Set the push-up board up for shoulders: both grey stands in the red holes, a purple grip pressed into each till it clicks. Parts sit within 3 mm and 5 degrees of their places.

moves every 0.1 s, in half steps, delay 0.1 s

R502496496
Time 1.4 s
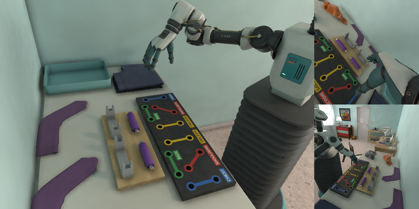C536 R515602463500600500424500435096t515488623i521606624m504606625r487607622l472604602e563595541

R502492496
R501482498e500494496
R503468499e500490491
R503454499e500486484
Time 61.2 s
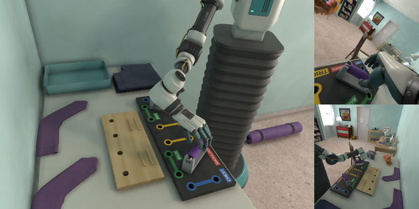C536 R551642396527594480579466449061t516508624i522584626m504585626r487585622l471585610e547596488

R488408514t499494500l502509497
R489410512
R488414509
R492434507
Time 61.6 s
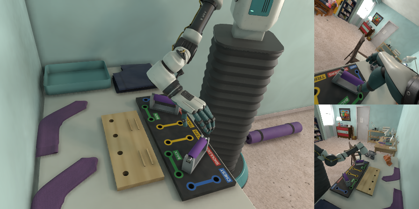C536 R548624398527594480579466449084t515497624i521596625m504596625r487596622l472597606e542596491

R494454506
R500478504
hold
hold
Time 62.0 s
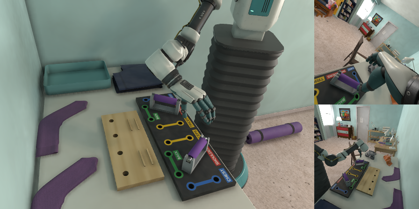C536 R546617399527594480579466449084t515497624i521596625m504596625r487597622l472597606e539594491

hold
hold
hold
hold
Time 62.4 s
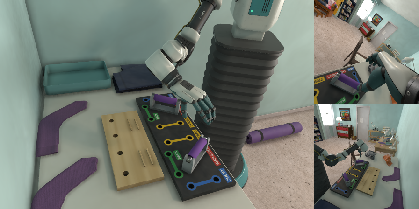C536 R547617399527594480579466449084t515497624i521596625m504596625r487597622l472597606e539594491

hold
hold
hold
hold
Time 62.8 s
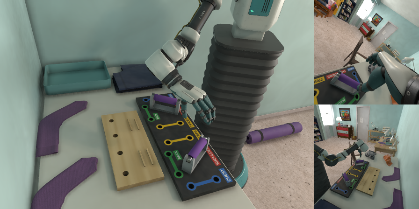C536 R547617399527594480579466449084t515497624i521596625m504596625r487597622l473597606e539594491

done
